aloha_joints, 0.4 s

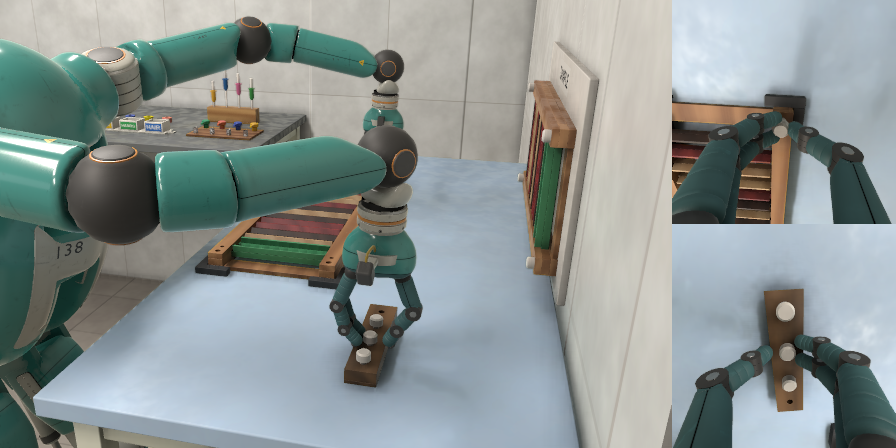R joints 100 33 -66 58 -96 93 46, 610 -84 38, -3 0 -100, -100 1 3, 24, tips 0 -21 146, 12 20 147, -12 20 147. L joints 100 87 -99 57 -67 80 -12, 502 596 57, -4 -1 -100, 100 0 -4, 5, tips 0 12 144, 12 -10 146, -12 -11 146. Torso joints 433. Base. Camera 724 -796 458, -21 91 -35, 97 23 1
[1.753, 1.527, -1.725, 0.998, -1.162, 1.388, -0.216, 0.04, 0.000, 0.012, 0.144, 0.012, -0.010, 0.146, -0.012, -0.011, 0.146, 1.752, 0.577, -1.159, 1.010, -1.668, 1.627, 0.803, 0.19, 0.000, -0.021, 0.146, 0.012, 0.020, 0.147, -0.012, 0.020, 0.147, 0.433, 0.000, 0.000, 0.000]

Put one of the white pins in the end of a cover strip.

[1.709, 1.507, -1.724, 0.984, -1.147, 1.349, -0.226, 0.00, 0.000, -0.019, 0.125, 0.012, 0.016, 0.132, -0.012, 0.017, 0.131, 1.753, 0.572, -1.160, 1.003, -1.669, 1.627, 0.801, 0.19, 0.000, -0.021, 0.146, 0.012, 0.020, 0.147, -0.012, 0.020, 0.147, 0.433, 0.000, 0.000, 0.000]
